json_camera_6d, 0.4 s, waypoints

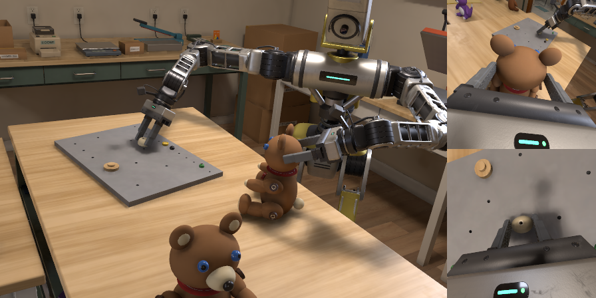R -254 -29 1453, -46 89 -1, -66 -33 68, 44. L 177 5 1151, -88 19 45, 37 -35 86, 99. Base. Camera 625, 8 -91 -40
{"right": {"position": [-0.254, -0.029, 1.453], "rotation": [-0.595, -0.320, -0.737, -0.660, -0.330, 0.675], "gripper": 0.044}, "left": {"position": [0.177, 0.005, 1.151], "rotation": [-0.315, -0.919, -0.236, 0.366, -0.347, 0.864], "gripper": 0.099}, "base": [0.000, 0.000, 0.000]}

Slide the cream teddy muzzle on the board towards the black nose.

{"right": {"position": [-0.255, -0.017, 1.459], "rotation": [-0.595, -0.320, -0.738, -0.659, -0.331, 0.675], "gripper": 0.034}, "left": {"position": [0.177, 0.005, 1.152], "rotation": [-0.317, -0.919, -0.236, 0.368, -0.348, 0.862], "gripper": 0.090}, "base": [0.000, 0.000, 0.000]}
